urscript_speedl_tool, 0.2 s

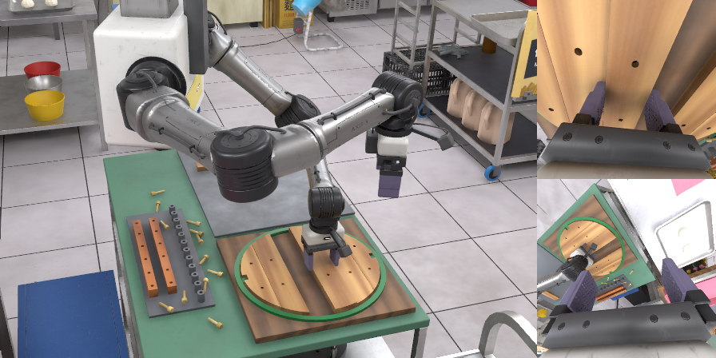R 241 701 1200, 0 100 0, -10 0 -100, 94. L 149 1093 1451, 1 100 0, -96 0 -29, 57. Base. Camera 1982, 1 51 86, 100 -1 0

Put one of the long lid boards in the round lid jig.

speedl(in_tool([0.000, 0.000, 0.000, 0.00, 0.00, 0.00]), a=5) # right
rq_move(0) # right
speedl(in_tool([0.000, 0.000, 0.000, -0.01, -0.01, 0.01]), a=5) # left
rq_move(60) # left
set_base([0.000, 0.000, 0.00])
